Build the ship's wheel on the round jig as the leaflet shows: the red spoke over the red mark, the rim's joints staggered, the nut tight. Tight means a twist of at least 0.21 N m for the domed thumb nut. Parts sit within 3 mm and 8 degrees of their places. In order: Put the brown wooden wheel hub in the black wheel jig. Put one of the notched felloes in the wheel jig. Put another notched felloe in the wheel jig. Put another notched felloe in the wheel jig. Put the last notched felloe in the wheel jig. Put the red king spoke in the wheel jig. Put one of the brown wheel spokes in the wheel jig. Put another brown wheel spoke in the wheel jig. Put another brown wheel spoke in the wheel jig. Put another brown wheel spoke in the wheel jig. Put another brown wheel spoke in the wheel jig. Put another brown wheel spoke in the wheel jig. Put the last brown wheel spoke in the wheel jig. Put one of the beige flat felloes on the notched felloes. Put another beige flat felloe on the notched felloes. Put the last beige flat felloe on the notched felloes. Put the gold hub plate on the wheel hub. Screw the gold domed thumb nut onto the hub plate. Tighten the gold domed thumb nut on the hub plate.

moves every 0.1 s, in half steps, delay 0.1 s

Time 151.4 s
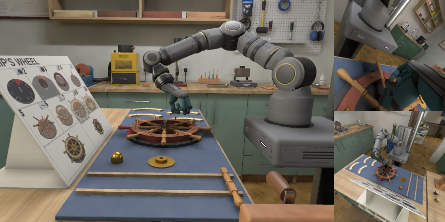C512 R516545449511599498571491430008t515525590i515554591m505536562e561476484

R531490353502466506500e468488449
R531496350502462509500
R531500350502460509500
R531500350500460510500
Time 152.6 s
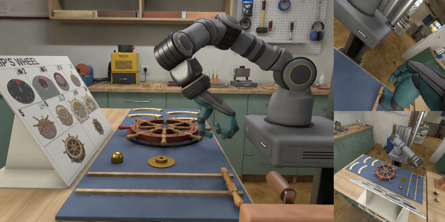C512 R531545374496600502599505488008t515525590i515554591m505536562e544482437

R514558435498484504500
R506556468
R502542489
R499524498498498501500
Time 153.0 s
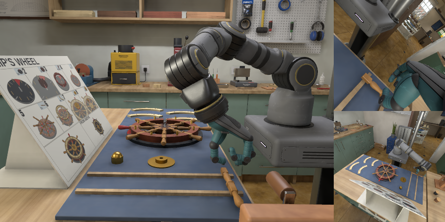C512 R533553362494600501600506498008t515525590i515554591m505536562e543488428

hold
hold
hold
hold
hold
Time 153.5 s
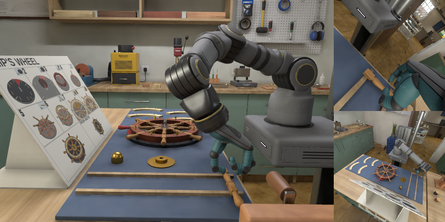C512 R533557362493600500600507498008t515525590i515554591m505536562e543490428

R500498503
R501498504
hold
R500498503
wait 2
R500498503
R500500503
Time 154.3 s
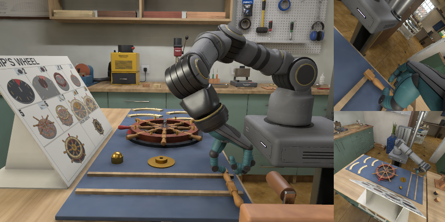C512 R533556362493600500600507498008t515525590i515554591m505536562e543489428

R500508503
R500520503
R501528502
R500528503
R500520503
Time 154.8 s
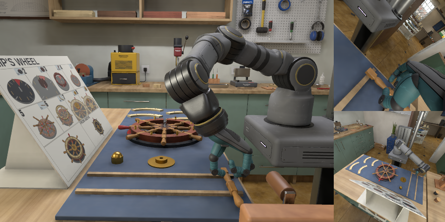C512 R533559362493600500600507498008t515525590i515554591m505536562e542491428

hold
hold
hold
hold
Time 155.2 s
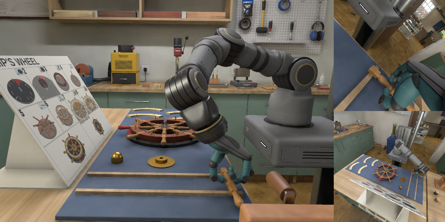C512 R533562362493600500600507498008t515525590i515554591m505536562e542492428

Rt500504500i500495500
hold
hold
Rt500502500i501495500
Ri501495500
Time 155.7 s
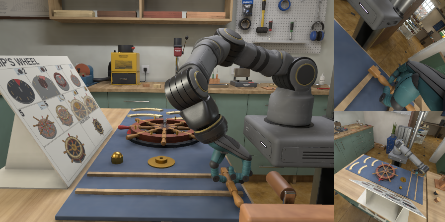C512 R533562362493600500600507498002t515528590i515549592m505536562e542492428

Rt500502500i501495500
Rt500500499i500499499
Rt500503498i500498497m500500498
Rt501505497i501496496m501500497
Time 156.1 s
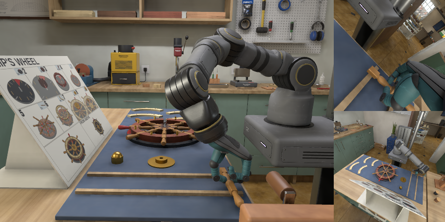C512 R533562362493600500600507498001t515528590i516547592m505536562e542492428

hold
Rt501505498i501495498m500500497
Rm500500497
hold
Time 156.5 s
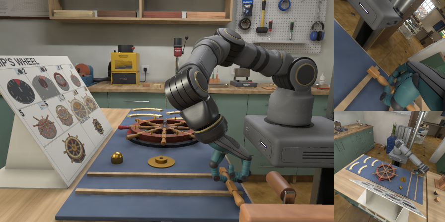C512 R533562362493600500600507498000t515529589i516547591m505537558e542492428

Rt500506498m500500497
hold
hold
R501482502m500500498
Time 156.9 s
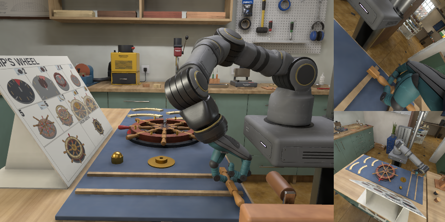C512 R533562362493600500600507498000t515529590i516547591m505537555e542492428

R500460503500502500500
R497434512500516500500e504468529
R491418529500532500500t501505498i500494498m500501499e505454554
R483422557499550498500
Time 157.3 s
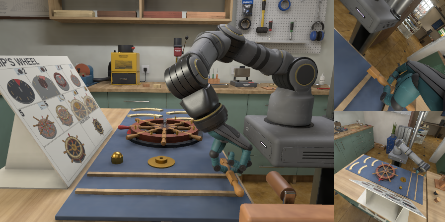C512 R533553364493600501599507491000t515530590i516547591m505537553e543487432

R475436583499562498500
R470460597500570497500
R471476599500574497500
R473490595500574497500
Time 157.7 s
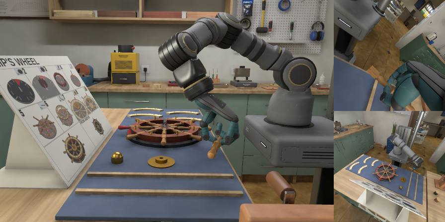C512 R529545376494600503591507459000t515529590i515546592m505538553e545479446

R473496592499574498500
R472498587499574498500
R473498585499574498500
R475498581499574498500
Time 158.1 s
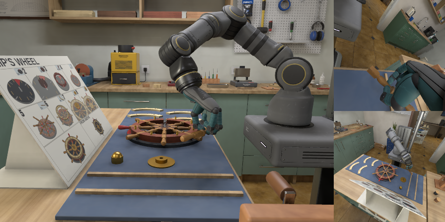C512 R524544393497600504560505421000t515529590i515546592m505538553e555469465

R477500579499574498500
R475500578499574498500
R475500578499574498500
R477498577499574498500
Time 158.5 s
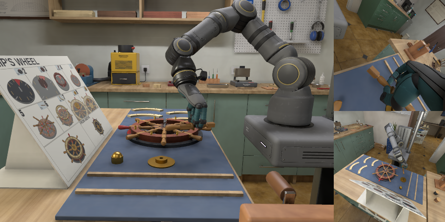C512 R520544406499600504521504402000t515529590i515546592m505538553e567463473

R476498575499574498500
R476500575497574500500
R476500575498574501500
R477500577498574501500
